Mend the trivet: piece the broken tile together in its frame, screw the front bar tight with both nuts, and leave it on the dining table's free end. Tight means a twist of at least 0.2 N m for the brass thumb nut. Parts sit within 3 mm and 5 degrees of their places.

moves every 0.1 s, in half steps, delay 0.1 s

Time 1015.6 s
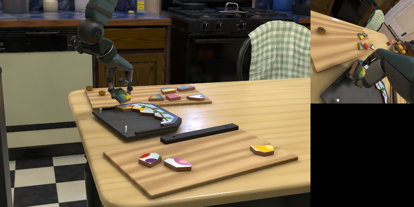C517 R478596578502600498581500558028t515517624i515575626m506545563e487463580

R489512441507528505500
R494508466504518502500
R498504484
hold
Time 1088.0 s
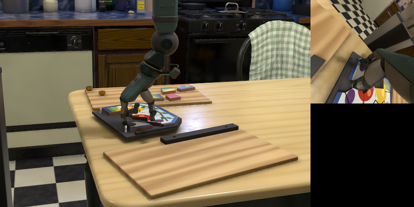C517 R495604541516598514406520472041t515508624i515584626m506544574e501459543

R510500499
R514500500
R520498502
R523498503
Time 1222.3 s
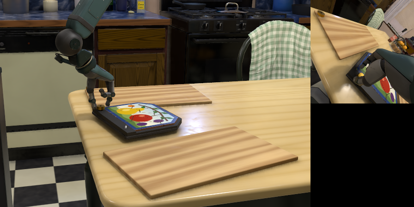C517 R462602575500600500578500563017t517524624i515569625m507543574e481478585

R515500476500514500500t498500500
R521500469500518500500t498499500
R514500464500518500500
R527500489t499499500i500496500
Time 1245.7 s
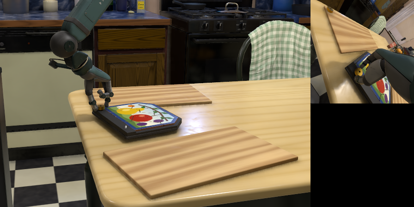C517 R464602572510599496571496570016t514525624i515569625m507543575e482479583

R500500496511520509500
R502500496518532514500
R502500496517532512500
R502500498513522509500t501501500
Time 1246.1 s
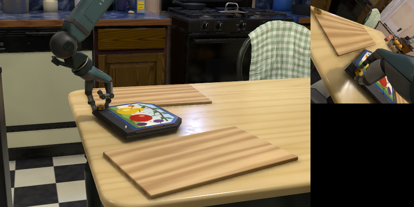C517 R463602571502600505584495555016t515525624i515569625m507543575e484480581

R502500498509512505500t501505500i500497500
Rt500505500
Rt500504500i500497500
R500500500500500500500t500499500i500497500
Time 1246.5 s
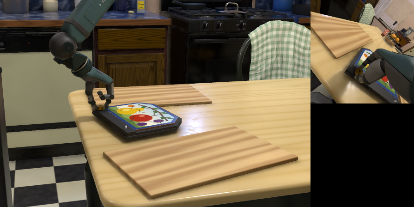C517 R463602572500600508587495550011t515529624i515566625m507543574e484480580

Rt500501500i499500500
Rt501507498i501495498m500500498
Rt501513497i502489497m500500497
Rt501515495i502486496m500500497
Rt501514496m500500497
Rm500500497
Rm500500497
Rm500500497
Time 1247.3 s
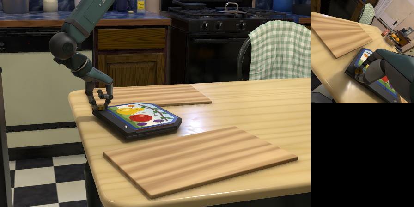C517 R463602571500600508587495550008t515531624i516565625m507543569e484480580

Rt502517495i503483495m500500499
Rt501507498i501493498m500500502
Rt500495500i500505500m500500504
Rt498495500i502505500m500500504
Rt493498500i507502500m500500503
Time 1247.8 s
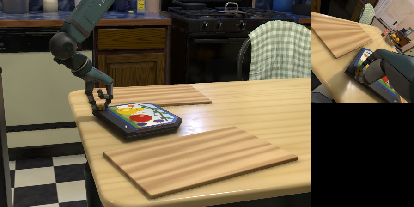C517 R463602571500600508587495550013t515528624i516568625m507543571e484480580

Rt487503500i511497500m500501503
Rt486507500i512494500
Rt492508500i508493500
Rt501510499i500491498m500500501
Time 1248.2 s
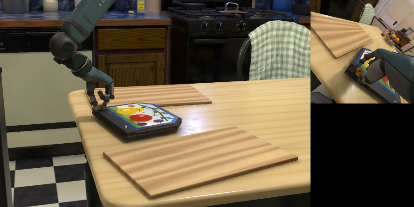C517 R463602572500600508587495550006t500532624i530563625m507544574e484480580

Rt509514498i494486496m500500502
Rt512515497i492485495
Rt513509499i494489497
Rt513509499i494489496
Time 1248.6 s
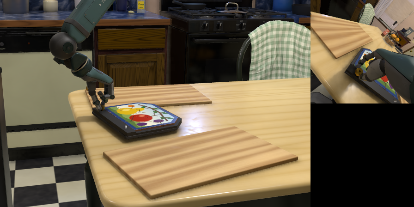C517 R463602572501600508587495550000t503536624i527560625m507544576e484480580

Rt514510498
Rt514511496i494488494
Rt515512496i494488494
Rt516512495i494487494
Rt517513496i495487495
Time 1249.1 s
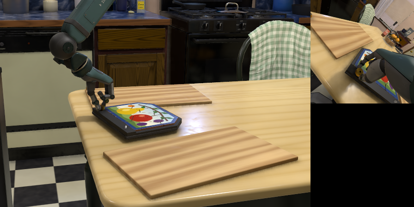C517 R463602572501600508586495550003t503535623i523562625m507544576e484480581

Rt517514496i495486495
Rm500500501
Rt512495501i497503500
Rt511492501i499506500
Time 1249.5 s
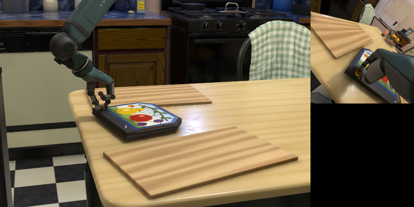C517 R464602572501600508586495550006t505533623i515563625m507544577e484480580

Ri500506500
Rt500498500i505503500
Rt490501500i510499500
Rt486505500i514495500
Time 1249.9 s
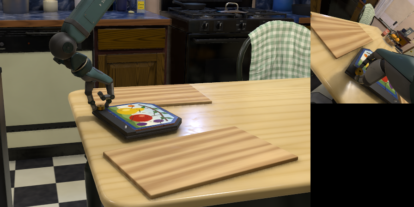C517 R463602571500600508587495550014t510527624i521569625m507544577e484480580

Rt488507500i511493500
Rt497509500i504491499
Rt506513499i496488497
Rt512516497i492485495
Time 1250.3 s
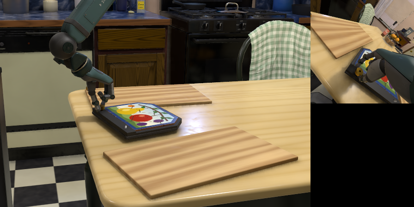C517 R463602571500600508587495550000t502536624i530559624m507544577e484480580

Rt513510499i493488496
Ri494489496
Rt513509498
Ri495489495
Rt514511497i494488495
Rt514511497
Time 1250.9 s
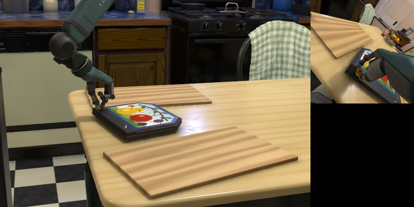C517 R463602572501600508587495550001t503536624i526560624m507544577e484480580

Rt515512496i494488495
hold
Rt516513496
Rt512514496
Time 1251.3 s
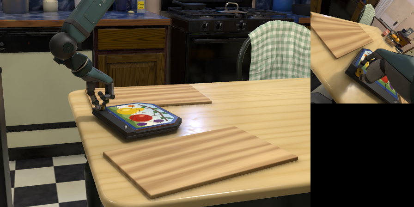C517 R463602572501600508586495550004t503534623i522562625m507544577e484480581

Rt510506499i498494497
Rt507496501i499503499
Rt506493501i500506500
Rt507494501i500505500
Rt506496500i498503500
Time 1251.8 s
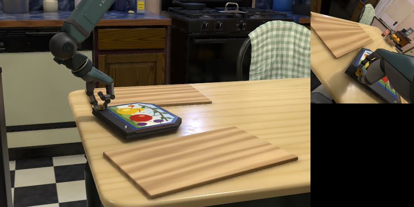C517 R463602572500600508587495550011t507529624i521567624m507544577e484480580

Rt506498500i496502500
Rt505499500i495501500
Rt499500500i500499500
Rt501499501i499499501m500499498
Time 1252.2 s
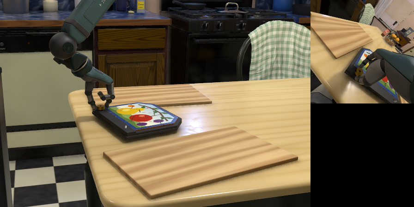C517 R463602571500600508587495550015t514527624i516569624m507544577e484480580

Ri498499501
Rt502496501i498502501
R504494502t501497500i499502500
R507484505
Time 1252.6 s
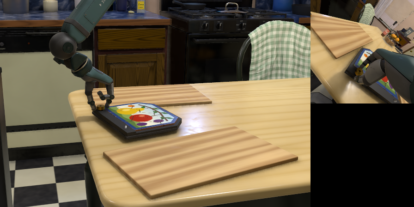C517 R464602572501600508587495550018t515524625i515570626m507543575e484480580

R507468511500498500500
R506458517500494500500t501498500i500502500
R501466542498484500500
R494482571496472500500t500498500i500502500
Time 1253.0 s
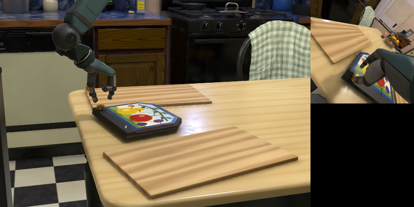C517 R465594576500600508584496555021t515522624i515572625m507543575e483471585

R486492604496462500500
R476498627498456498500
R470500640498454498500
R464500641496458498500
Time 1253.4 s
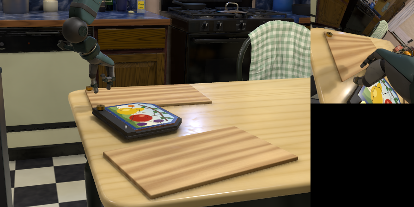C517 R461594601499600505563497577022t515521624i515573625m507543575e466461602

R457498636498462500500
R452498628498466500500
R453500620498470498500
R454504612498474498500
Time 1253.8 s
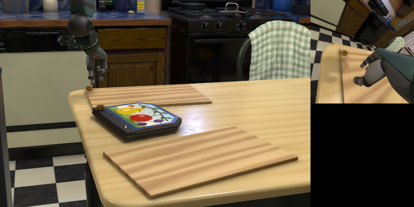C517 R452594629499600502541499591022t515521624i515573625m507543575e449454611

R456512595498478498500
R462522577498482498500
R473524549500488498500
R483518526500494500500
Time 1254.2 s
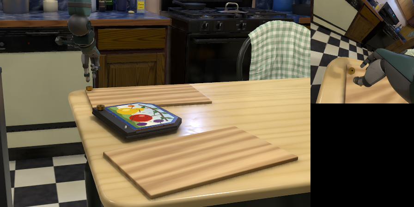C517 R445598645500600500528500596022t515521624i515573625m507543575e440457615

R491510509500496500500
hold
R500500496
hold
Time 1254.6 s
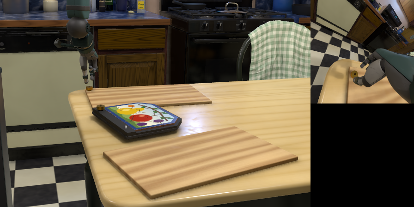C517 R444599646500600500526500596022t515521624i515573625m507543575e439458615

hold
hold
R500502500
R500508498
R500516498
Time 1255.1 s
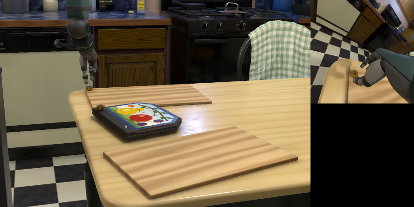C517 R444600646500600500527500596022t515521624i515573625m507543575e439459615

R502524498500502500500
R502530498
R500528498t500501500i500499500
R500520498500500500500t500505499i500495499m499500498
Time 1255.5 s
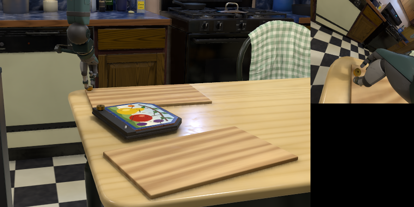C517 R444606646500600500527500596022t515521624i515573625m507543575e439465615

R500510500t500501500i500499500m499500499
Rt500504500i500497500
Rt500499500i500501500
R500500500t500504499i500496499
Rt500504500i500496500
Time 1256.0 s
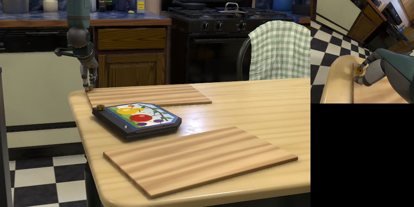C517 R444607646500600500527500596017t515524624i515570625m506543574e439466615

Ri500497501
Ri500497501
Rt500503500i500495500
Rt500503500i500494499
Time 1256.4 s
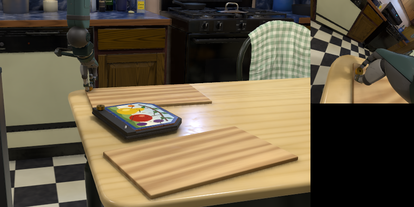C517 R444607646500600500527500596011t515528624i516566626m506543574e439466615

Rt499500500i500498499
Rt500504499i500495499m500500499
Rt501508498i501491498m500500497
Rt501509498
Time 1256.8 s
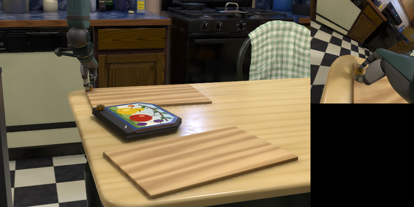C517 R444607646500600500527500596010t515528624i515564625m506543572e439466615

Rt500510498i501491498m500500497
Rm500500497
Rm500500497
Rm500500497
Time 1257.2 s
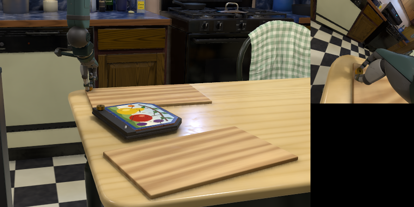C517 R444607646500600500527500596009t515529624i515564626m506543569e439466615

hold
R500498500t501509498i502490497m500500497
R500492500
R500482498m500500497
R501464494
